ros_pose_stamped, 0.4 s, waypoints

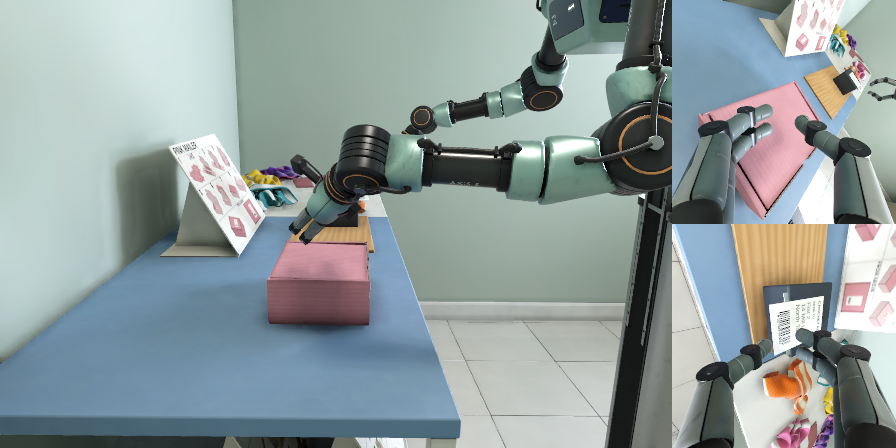R 516 -497 125, 60 13 -79, 77 16 62, 26, tips 0 -22 145, 12 21 146, -12 21 147. L 524 165 169, 49 -69 -53, -45 -73 52, 24, tips 0 21 145, 12 -20 147, -12 -20 146. Base. Camera 307 970 373, 21 -95 -24, -98 -21 0
right_pose: {position: {x: 0.5160, y: -0.4968, z: 0.1253}, orientation: {x: 0.595, y: 0.735, z: 0.253, w: 0.205}}
right_gripper: {position: 0.0259}
right_thumb: {thumb_x: 0.0000, thumb_y: -0.0221, thumb_z: 0.1454}
right_index: {index_x: 0.0115, index_y: 0.0206, index_z: 0.1464}
right_middle: {middle_x: -0.0115, middle_y: 0.0212, middle_z: 0.1466}
left_pose: {position: {x: 0.5245, y: 0.1649, z: 0.1691}, orientation: {x: 0.866, y: -0.128, z: 0.335, w: 0.348}}
left_gripper: {position: 0.0239}
left_thumb: {thumb_x: 0.0000, thumb_y: 0.0207, thumb_z: 0.1450}
left_index: {index_x: 0.0115, index_y: -0.0202, index_z: 0.1467}
left_middle: {middle_x: -0.0115, middle_y: -0.0204, middle_z: 0.1464}
base: {forward: 0.0000, left: 0.0000, turn_left: 0.000}

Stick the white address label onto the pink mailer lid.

right_pose: {position: {x: 0.5252, y: -0.4944, z: 0.0976}, orientation: {x: 0.595, y: 0.735, z: 0.253, w: 0.205}}
right_gripper: {position: 0.0264}
right_thumb: {thumb_x: 0.0000, thumb_y: -0.0225, thumb_z: 0.1457}
right_index: {index_x: 0.0115, index_y: 0.0210, index_z: 0.1468}
right_middle: {middle_x: -0.0115, middle_y: 0.0215, middle_z: 0.1468}
left_pose: {position: {x: 0.5243, y: 0.1647, z: 0.1692}, orientation: {x: 0.866, y: -0.128, z: 0.335, w: 0.348}}
left_gripper: {position: 0.0232}
left_thumb: {thumb_x: 0.0000, thumb_y: 0.0205, thumb_z: 0.1450}
left_index: {index_x: 0.0115, index_y: -0.0203, index_z: 0.1467}
left_middle: {middle_x: -0.0115, middle_y: -0.0205, middle_z: 0.1464}
base: {forward: 0.0000, left: -0.0001, turn_left: -0.001}
